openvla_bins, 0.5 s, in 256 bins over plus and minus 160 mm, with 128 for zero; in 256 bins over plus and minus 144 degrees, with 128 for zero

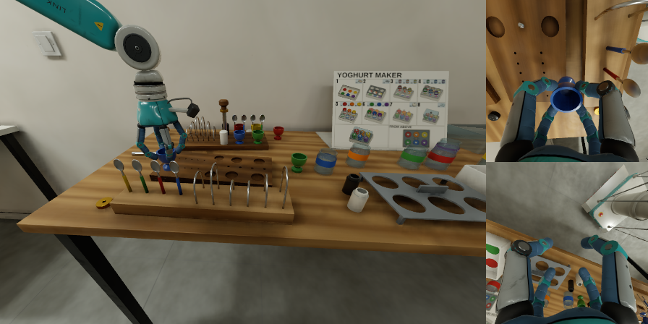R 400 43 109, 0 86 51, -92 -20 33, 59, tips 0 -36 123, 36 0 123, 0 36 123, -36 0 123. L -192 -24 418, -1 87 50, 60 40 -70, 39, tips 0 26 123, 27 0 122, 0 -27 122, -26 0 122. Base. Head 24 30. Camera 284, 0 -86 -50

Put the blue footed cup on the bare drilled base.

128 128 128 128 128 128 120 128 128 128 128 128 128 128 128 128 128 128 128 215 127 133 128 128 128 49 128 128 128 128 128 128 128 128 128 128 128 128 128 128 128 128 128
